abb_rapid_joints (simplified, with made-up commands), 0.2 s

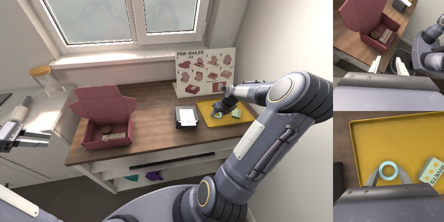R joints 29 18 -6 97 -11 40 -22, 440 -479 779, 26 -4 -97, -14 -99 1, 55. L joints 5 27 -41 75 37 104 -113, 435 346 919, 0 -74 -67, -94 -23 25, 42. Torso joints 343. Base. Head -18 47. Camera 48 -25 1356, 65 -21 -73, -31 -95 0
T_ROB_R: MoveAbsJ [28.8,18.3,-6.5,97.1,-11.0,40.1,-22.4], v10, fine, tool0;
T_ROB_R: g_MoveTo 55.3;
T_ROB_L: MoveAbsJ [5.0,26.8,-41.0,75.0,37.4,103.7,-113.0], v10, fine, tool0;
T_ROB_L: g_MoveTo 42.3;
Set_torso [342.7];
Set_base [0.0,0.0,0.0];
Set_head [-18.0,46.9];

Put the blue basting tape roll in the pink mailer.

T_ROB_R: MoveAbsJ [28.7,17.9,-6.5,97.0,-11.0,40.5,-22.4], v20, fine, tool0;
T_ROB_R: g_MoveTo 51.4;
Set_head [-17.8,46.9];
